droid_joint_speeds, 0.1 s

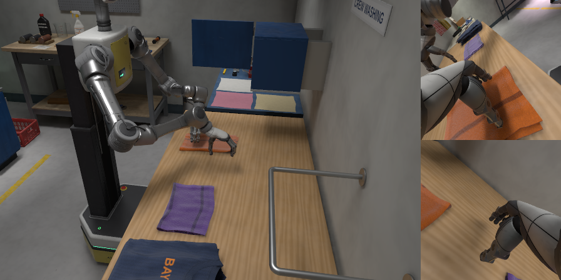R joints 36 48 -58 106 19 -62 64, 658 -207 902, 7 1 -100, 99 11 7, 83, tips 11 2 134, 25 100 135, 7 101 136, -12 101 131. L joints 22 24 -42 113 53 -76 -29, 482 18 852, 0 -2 -100, -5 100 -2, 101, tips 9 8 134, 24 -107 136, 7 -111 136, -11 -110 131. Torso joints 824. Base. Camera 802 -1524 1749, -13 85 -51, 99 15 1

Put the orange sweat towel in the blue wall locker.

[-0.01, -0.02, 0.00, 0.02, 0.04, 0.03, -0.01, 0.06, -0.001, -0.014, 0.000, 0.000, 0.013, 0.000, 0.000, 0.014, 0.000, 0.000, 0.013, 0.000, -0.16, -0.01, 0.15, 0.17, -0.33, 0.00, 0.53, 0.03, 0.002, 0.024, -0.010, 0.000, 0.000, 0.000, 0.000, 0.000, 0.000, 0.000, 0.000, 0.000, 0.000, 0.000, 0.000, 0.00]
